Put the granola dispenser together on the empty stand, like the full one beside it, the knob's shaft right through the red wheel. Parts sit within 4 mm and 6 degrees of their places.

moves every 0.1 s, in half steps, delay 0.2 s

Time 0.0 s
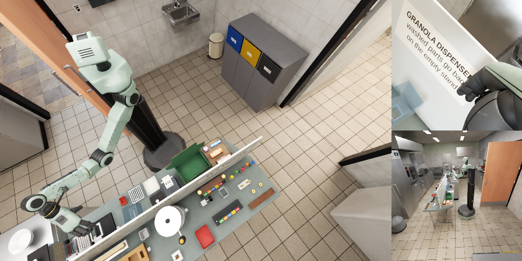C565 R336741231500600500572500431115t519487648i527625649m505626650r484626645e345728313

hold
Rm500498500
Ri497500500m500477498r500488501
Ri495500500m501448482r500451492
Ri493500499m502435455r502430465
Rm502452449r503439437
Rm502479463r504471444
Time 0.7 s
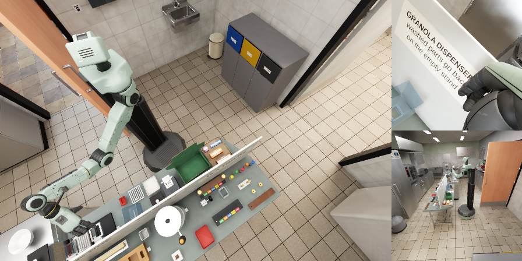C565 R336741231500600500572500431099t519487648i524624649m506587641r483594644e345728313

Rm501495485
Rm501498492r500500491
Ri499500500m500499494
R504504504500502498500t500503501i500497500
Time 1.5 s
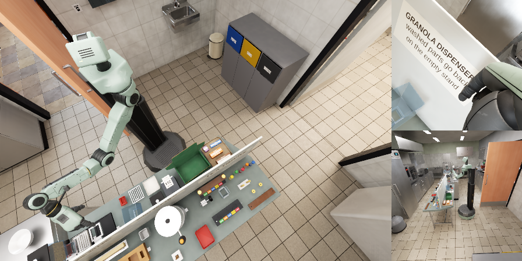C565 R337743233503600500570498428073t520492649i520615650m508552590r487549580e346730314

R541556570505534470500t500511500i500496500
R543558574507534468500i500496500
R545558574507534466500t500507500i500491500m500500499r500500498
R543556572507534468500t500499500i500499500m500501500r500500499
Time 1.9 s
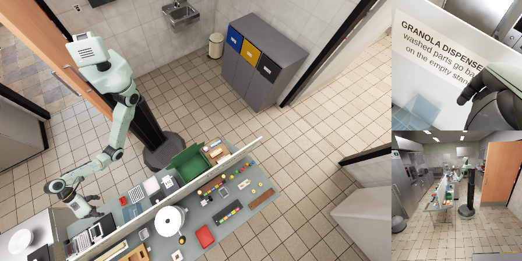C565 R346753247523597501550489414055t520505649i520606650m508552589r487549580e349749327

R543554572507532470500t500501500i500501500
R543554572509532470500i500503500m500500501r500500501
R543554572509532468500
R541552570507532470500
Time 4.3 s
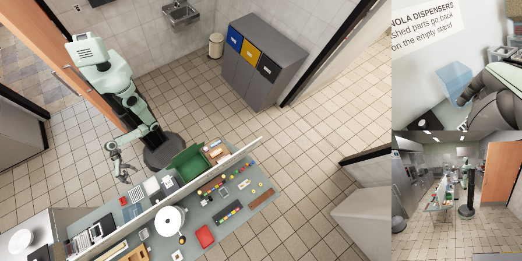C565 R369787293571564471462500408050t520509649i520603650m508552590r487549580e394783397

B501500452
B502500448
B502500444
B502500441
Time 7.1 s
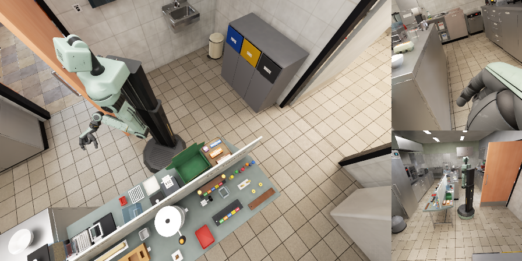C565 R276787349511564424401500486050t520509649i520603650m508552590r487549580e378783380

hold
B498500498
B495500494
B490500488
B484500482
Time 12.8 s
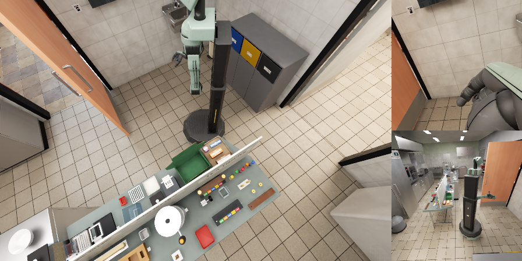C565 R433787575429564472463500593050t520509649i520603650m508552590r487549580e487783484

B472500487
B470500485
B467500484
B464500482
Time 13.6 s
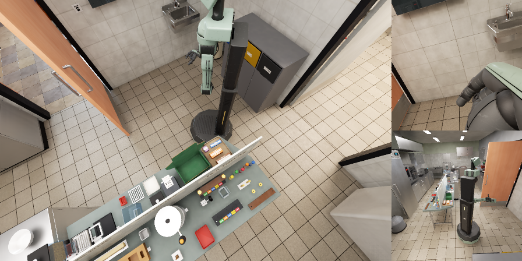C565 R469787580426564480474500596050t520509649i520603650m508552590r487549580e513783483

B453501470
B451501468
B449501468
B446501466
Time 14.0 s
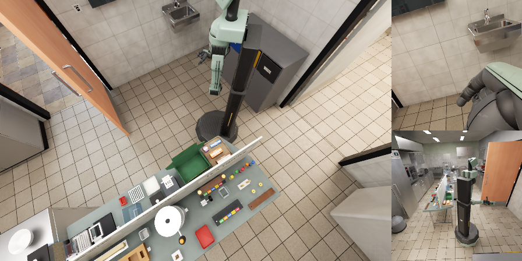C565 R497787581425564486482500598050t520509649i520603650m508552590r487549580e532783481

B444501464
B443502463
B442502461
B440502461
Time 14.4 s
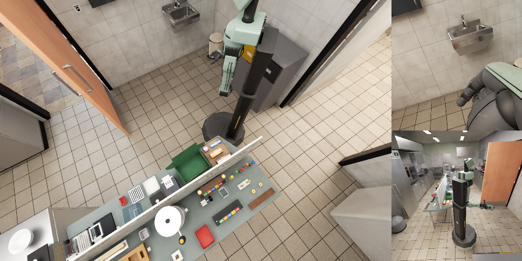C565 R529787579423564494492500600050t520509649i520603650m508552590r487549580e554783476

B439502462
B437502460
B436502459
B435502458
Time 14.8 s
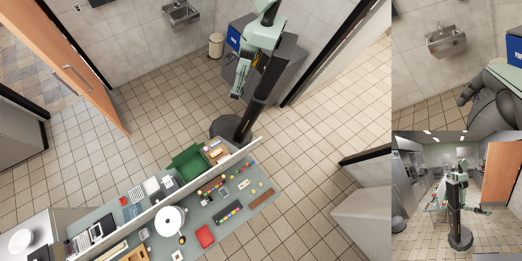C565 R566787573423564503504500600050t520509649i520603650m508552590r487549580e578783468

B435503458
B434503458
B433503459
B432503459
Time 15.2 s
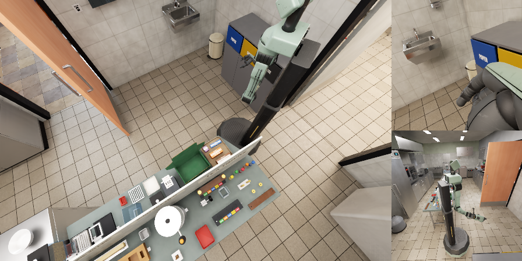C565 R600787564424564512515500599050t520509649i520603650m508552590r487549580e603783456

B432503458
B432503458
B432503457
B432503457
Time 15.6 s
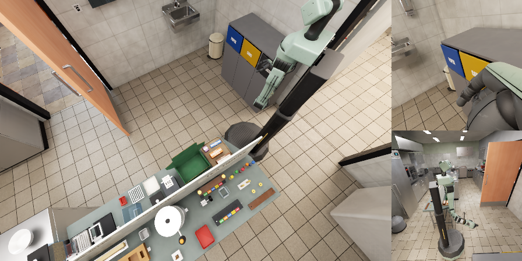C565 R643787545427564523530500596050t520509649i520603650m508552590r487549580e627783440

B432503458
B432503458
B432503458
B433503459
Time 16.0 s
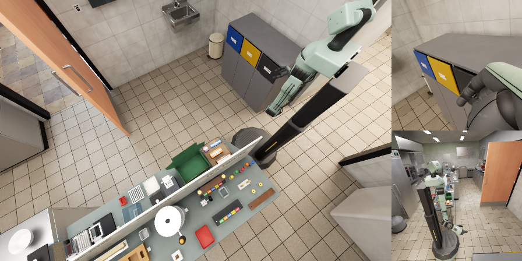C565 R679787523430564532542500591050t520509649i520603650m508552590r487549580e649783421

B434503460
B435503459
B436503460
B436503461
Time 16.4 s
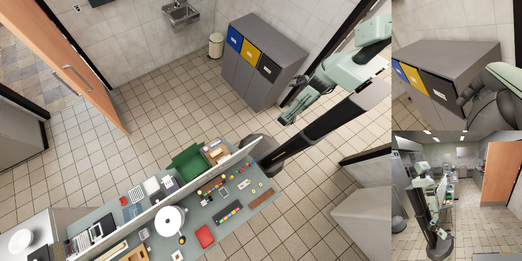C565 R711787496435564541554500584050t520509649i520603650m508552590r487549580e668783399

B438502463
B439502464
B440502463
B442502464
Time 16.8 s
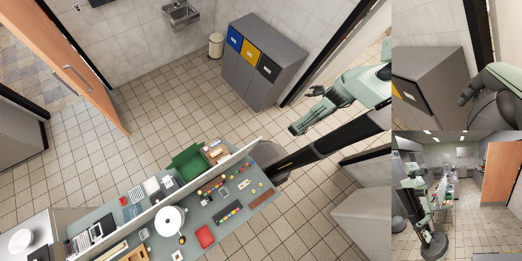C565 R738787468441564549564500577050t520509649i520603650m508552590r487549580e684783377

B444502466
B445502467
B446502468
B449502469
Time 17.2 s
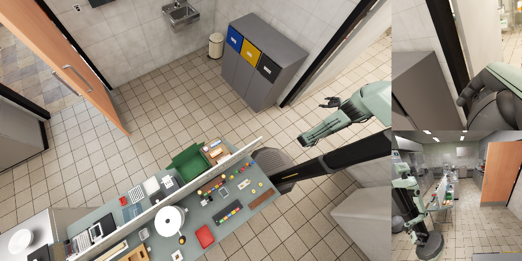C565 R760787439447564555572500569050t520509649i520603650m508552590r487549580e695783355

B451502470
B453501472
B455501475
B458501475
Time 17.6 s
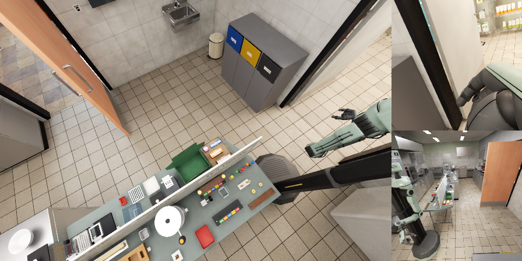C565 R776787411453564561579500561050t520509649i520603650m508552590r487549580e703783334

B460501475
B462501478
B464501480
B467501481
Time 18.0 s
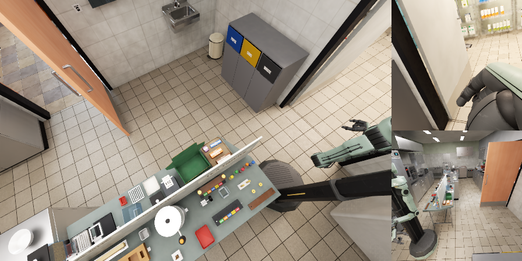C565 R787787387458564564584500555050t520509649i520603650m508552590r487549580e708783316

B470501483
R498500502 B473500485
B475500487
B478500487
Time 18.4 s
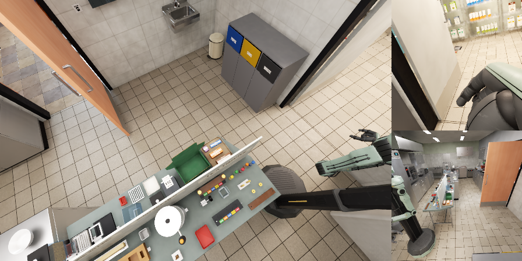C565 R795787367462564567587500549050t520509649i520603650m508552590r487549580e711783302

B481500488
B484500490
B486500491
B489500492
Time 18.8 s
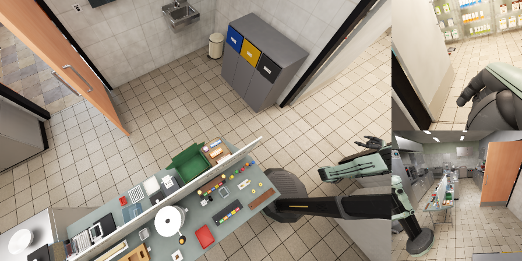C565 R798787354465564568589500546050t520509649i520603650m508552590r487549580e712783292

B493500493
B496500495
hold
hold
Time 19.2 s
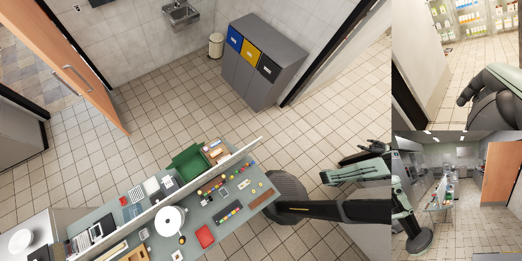C565 R800787348466564569590500544050t520509649i520603650m508552590r487549580e713783288

hold
hold
R490500504498496500500 B500500500
R476502509496492502500
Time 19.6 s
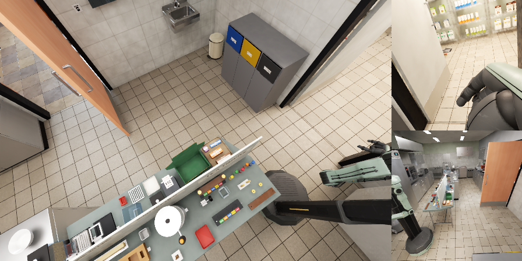C565 R800787348467564569590500543050t520509649i520603650m508552590r487549580e713783287

R451504518492484502500
R427506529488476502500
R408508536486470503500
R396510538486464505500
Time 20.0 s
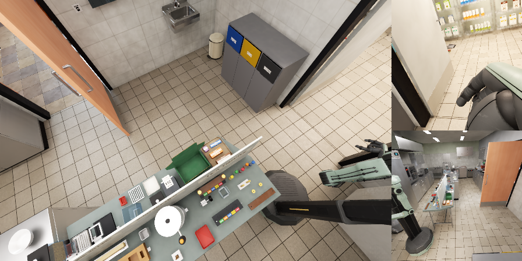C565 R794787349462566565587502549050t520509649i520603650m508552590r487549580e711783287

R390510538486462505500
R388510538484462503500
R392510538484462503500
R395510534486464505500
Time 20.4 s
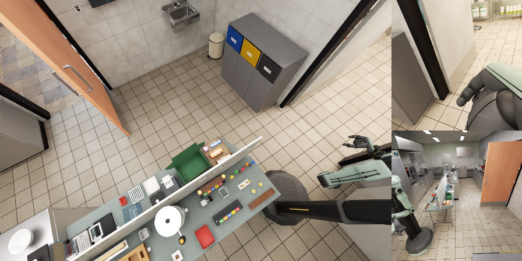C565 R772790357446571545572511569050t520509649i520603650m508552590r487549580e707782284

R399510530488466506500
R403508528490466504500
R405508526490468502500
R405508522490470502500
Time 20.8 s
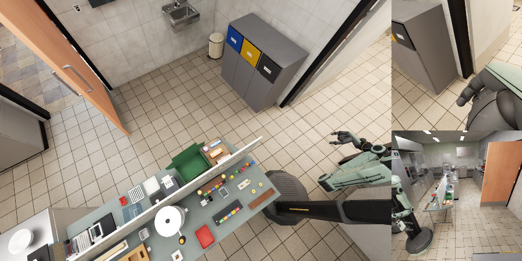C565 R748792363436574520551521583050t520509649i520603650m508552590r487549580e708782279

R403508518490472504500
R403506514490472502500
R406506510492472500500
R404504504492474502500
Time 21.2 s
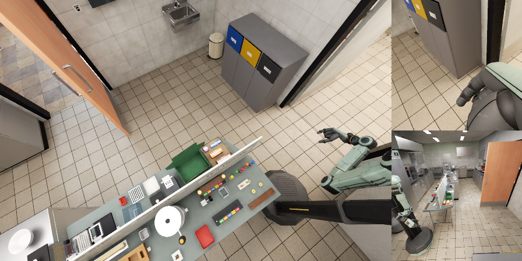C565 R727794367432574499530529591050t520509649i520603650m508552590r487549580e712782276

R400504498492476502500
R400504492492476500500
R400504486494476500500
R401502482494478500500
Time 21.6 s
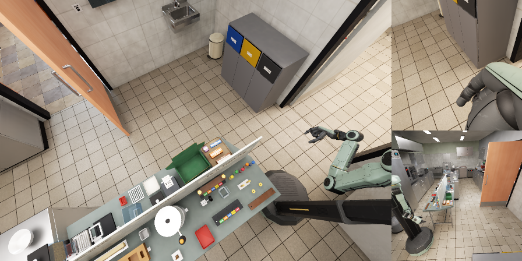C565 R705795367435573480512536593050t520509649i520603650m508552590r487549580e717782276

R401502476496480498500
R403500472498480500500
R405500468498482500500
R405500462498484500500
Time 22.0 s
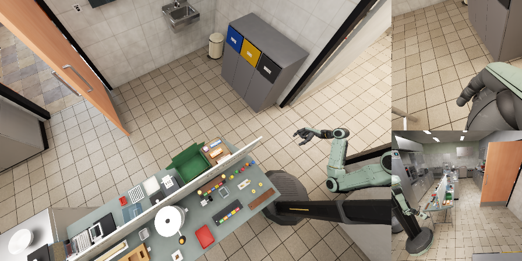C565 R684796362442574466497540592050t520509649i520603650m508552590r487549580e721782276

R406500458500484502500
R410500454502486502500
R412500452502488502500
R412500448504488504500
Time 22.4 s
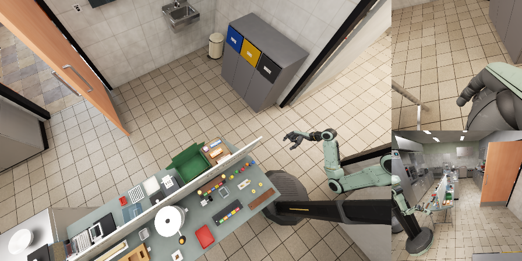C565 R664796353447574457485541590050t520509649i520603650m508552590r487549580e724782276

R414500447504488506500
R416500445504490506500
R414500443506490506500
R414502441506490506500
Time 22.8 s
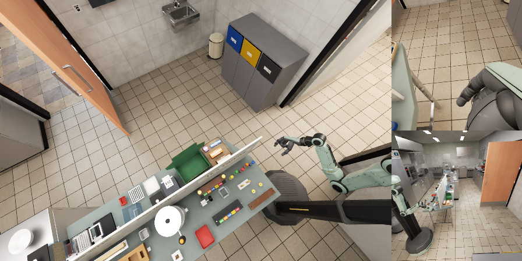C565 R645797342451574454476539589050t520509649i520603650m508552590r487549580e728782277

R414502437506490508500
R413502434508490508500
R411502432508490508500
R409502430508492510500
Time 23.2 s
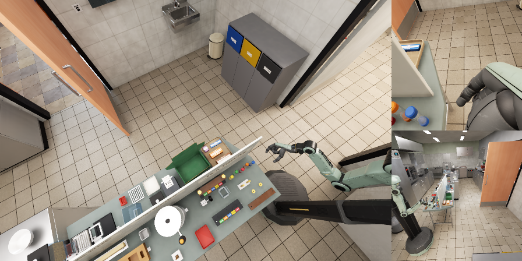C565 R627797328452575454468534588050t520509649i520603650m508552590r487549580e730782281

R407502428508492510500
R407502424508490512500
R407504422508492512500
R407504422510494512500
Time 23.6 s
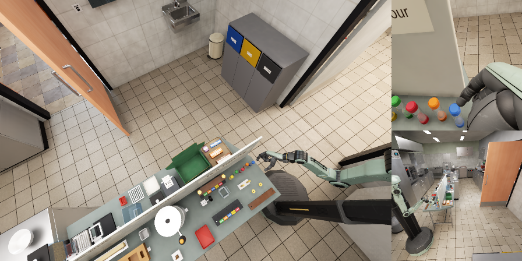C565 R607798313451575455460526588050t520509649i520603650m508552590r487549580e726783286

R405502420510492512500
R407504420510492512500
R409504422512494512500
R409504422512494512500
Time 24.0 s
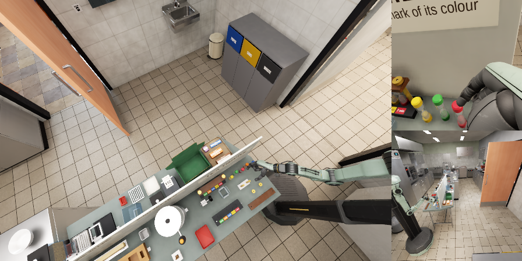C565 R587799296448574458453516587050t520509649i520603650m508552590r487549580e715783288

R415502425510494510500
R429502435508496508500
R446502452506498508500
R465500471504498506500
